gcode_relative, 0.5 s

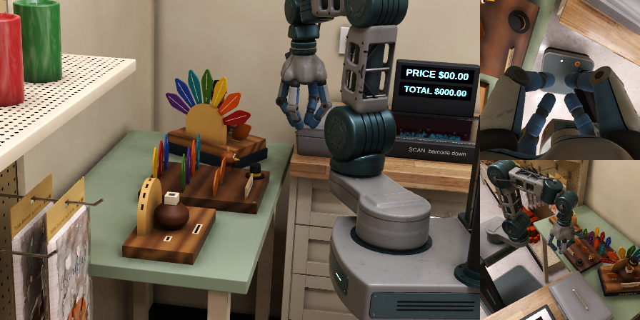R 185 -400 192, -6 5 -100, -84 54 8, 27, tips 0 -23 157, 23 0 157, 0 23 157, -23 0 157. Camera 461 1396 721, -7 -94 -33, -100 6 4

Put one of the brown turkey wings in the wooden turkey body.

G91 G1 X108.5 Y13.9 Z-46.9 A0.8 B-4.7 C36.4 S29.0
